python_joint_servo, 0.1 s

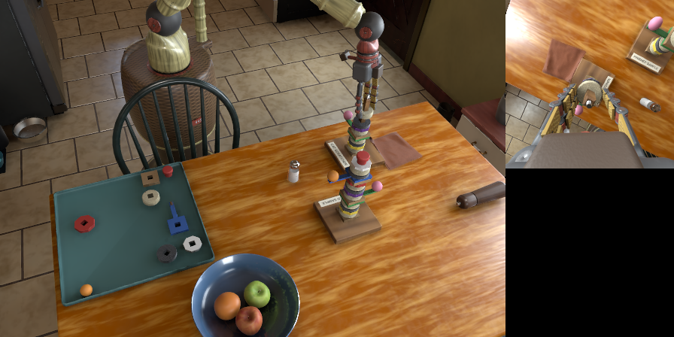R joints -25 34 21 59 -2 57 15, 740 322 218, 16 4 -99, 19 -98 -1, 53. Torso joints 162. Base. Camera 1381 -678 1130, -53 43 -73, 63 78 1
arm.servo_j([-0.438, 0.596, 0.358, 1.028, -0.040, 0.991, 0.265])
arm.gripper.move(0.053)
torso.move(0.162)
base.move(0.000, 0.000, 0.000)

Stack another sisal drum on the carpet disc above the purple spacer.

arm.servo_j([-0.440, 0.605, 0.379, 1.040, -0.042, 0.948, 0.269])
arm.gripper.move(0.044)
